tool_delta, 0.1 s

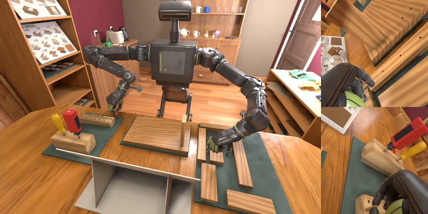R -267 529 736, -20 98 0, -57 -11 -81, 0, tips 17 36 106, 19 54 107, 7 44 67, -10 41 60, -22 41 54. L 255 557 465, -4 99 -16, 97 0 -24, 46, tips 15 -5 125, 15 -88 125, 6 -44 74, -10 -40 66, -22 -40 59. Base. Camera 1397, 0 56 83, 100 0 0

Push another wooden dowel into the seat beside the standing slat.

R546481492497502483500t500503499i500498499m500500500r500500500l501499501 L500500500i500501500m500500499r500500500l501500500 B500500500
